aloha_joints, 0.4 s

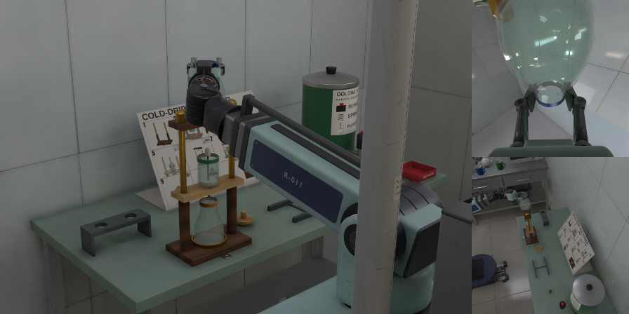R joints -2 102 18 18 -93 -41 84, 706 -124 490, 75 -63 19, 64 77 0, 48. Torso joints 684. Base. Camera -512 799 791, 72 -60 -33, -64 -77 0
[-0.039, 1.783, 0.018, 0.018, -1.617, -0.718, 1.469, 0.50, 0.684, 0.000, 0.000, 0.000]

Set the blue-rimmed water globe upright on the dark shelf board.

[-0.039, 1.763, 0.017, 0.017, -1.638, -0.719, 1.498, 0.40, 0.684, 0.000, 0.000, 0.000]
